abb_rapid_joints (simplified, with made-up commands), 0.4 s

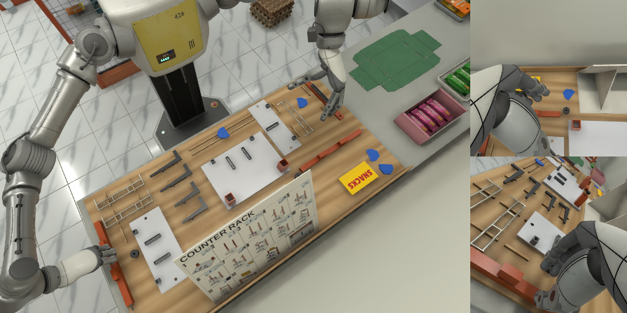R joints 43 66 -19 64 105 -103 -84, 602 -552 870, 0 0 -100, 1 100 0, 30, tips 15 28 134, 25 74 135, 6 74 135, -11 74 131. L joints 85 71 -54 98 -89 85 -99, 602 184 1121, -12 -47 -88, -88 -36 31, 104, tips 9 10 133, 25 -112 135, 6 -113 135, -11 -113 131. Torso joints 632. Base. Camera 839 -190 1701, -33 19 -92, 54 84 -2
T_ROB_R: MoveAbsJ [43.4,65.7,-18.7,63.6,104.8,-103.3,-84.3], v10, fine, tool0;
T_ROB_R: g_MoveTo 29.6;
T_ROB_R: Set_thumb [14.8,27.9,134.4];
T_ROB_R: Set_index [24.8,73.8,135.4];
T_ROB_R: Set_middle [6.4,73.7,135.4];
T_ROB_R: Set_ring [-11.2,74.5,131.3];
T_ROB_L: MoveAbsJ [85.0,70.9,-53.6,97.9,-88.7,85.2,-99.5], v10, fine, tool0;
T_ROB_L: g_MoveTo 103.7;
T_ROB_L: Set_thumb [8.8,9.9,133.1];
T_ROB_L: Set_index [24.9,-112.5,134.8];
T_ROB_L: Set_middle [6.5,-112.6,135.3];
T_ROB_L: Set_ring [-11.4,-113.2,131.3];
Set_torso [632.0];
Set_base [0.0,0.0,0.0];

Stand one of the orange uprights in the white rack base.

T_ROB_R: MoveAbsJ [42.7,65.1,-18.8,63.2,104.1,-102.5,-85.1], v30, fine, tool0;
T_ROB_R: g_MoveTo 29.5;
T_ROB_R: Set_thumb [14.5,27.8,134.0];
T_ROB_R: Set_index [24.7,73.8,135.0];
T_ROB_R: Set_middle [6.4,74.3,135.4];
T_ROB_R: Set_ring [-11.2,74.8,131.4];
T_ROB_L: MoveAbsJ [85.0,70.8,-53.6,97.8,-88.7,85.2,-99.5], v10, fine, tool0;
Set_base [0.0,-0.1,0.0];
